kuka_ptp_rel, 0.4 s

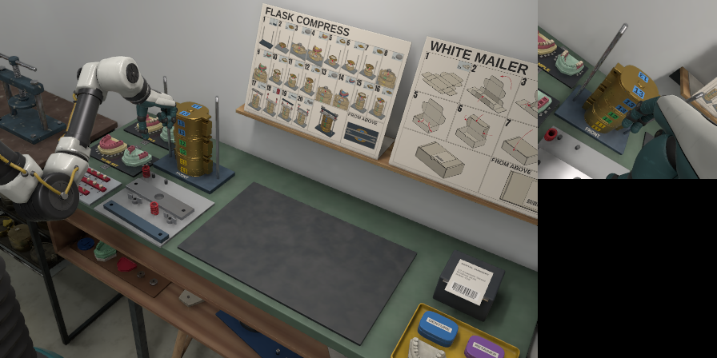R joints 13 25 111 12 -88 23, 483 -369 216, 0 -1 -100, 95 -31 1, 61, tips 15 9 125, 24 84 125, 6 86 126, -10 40 66, -21 39 59. Torso joints 452. Base. Camera -558 -965 934, 78 22 -59, 30 -95 5

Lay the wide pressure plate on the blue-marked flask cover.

PTP_REL {A1 -9.08, A2 -2.32, A3 -7.06, A4 -3.68, A5 15.33, A6 1.22}
GRIP(55.5)
SET_thumb({thumb_x 0.0, thumb_y 3.2, thumb_z 0.1})
SET_middle({middle_x 0.0, middle_y -1.7, middle_z 0.0})
